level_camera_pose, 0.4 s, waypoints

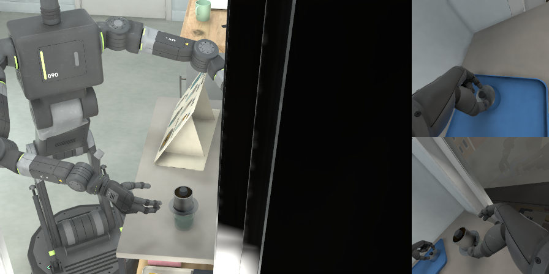R -137 1143 1232, 86 34 38, 40 0 -92, 77, tips 15 0 124, 24 92 126, 6 93 125, -10 40 66, -21 39 59. L 233 1262 1469, 0 100 0, -57 0 82, 20, tips 15 -22 124, 15 -71 126, 6 -44 74, -10 -40 66, -22 -40 60. Base. Camera 1311, 2 60 80, 100 -3 0
R466786558586534538540500408077t500500500i500500500m500500500r500500500l500500500 L558816617500600500443500582020t500500500i500500500m500500500r500500500l500500500 B500500500

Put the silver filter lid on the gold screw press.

Rr500500499 L558815617500600499443501582007t500489500i500511500
